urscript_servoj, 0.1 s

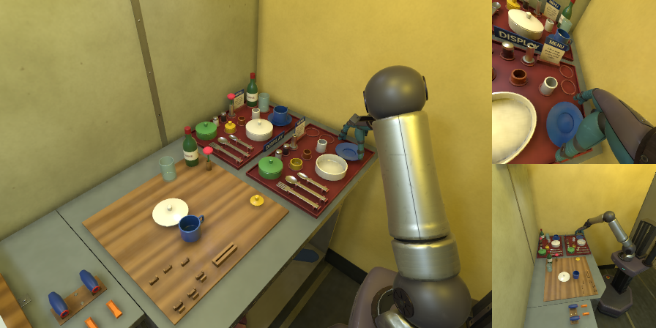R joints 52 43 -38 88 70 41 -74, 253 -555 43, -1 4 -100, 64 -77 -4, 96, tips 15 -12 123, 24 106 124, 6 106 125, -10 40 66, -21 39 59. Torso joints 587. Base. Camera 256 357 707, 29 -69 -67, -92 -40 1
servoj([0.9022, 0.7560, -0.6581, 1.5418, 1.2195, 0.7222, -1.2854])
rq_move(0)
set_thumb([0.015, -0.012, 0.123])
set_index([0.024, 0.106, 0.124])
set_middle([0.006, 0.106, 0.125])
set_ring([-0.010, 0.040, 0.066])
set_little([-0.021, 0.039, 0.059])
set_torso([0.587])
set_base([0.000, 0.000, 0.0000])

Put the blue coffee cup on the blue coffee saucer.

servoj([0.8900, 0.7442, -0.6643, 1.5497, 1.2105, 0.7217, -1.2748])
rq_move(35)
set_thumb([0.015, 0.002, 0.124])
set_index([0.023, 0.091, 0.125])
set_middle([0.006, 0.094, 0.125])
